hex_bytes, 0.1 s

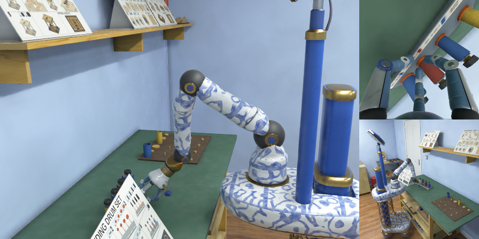R -181 721 1332, -71 71 -5, -70 -71 -5, 24, tips 0 -20 146, 17 10 146, -17 10 146. Base. Camera 772, -1 28 96, 100 3 0

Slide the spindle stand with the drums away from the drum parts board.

800800800800800800D3D800800800800800800800800800800800800
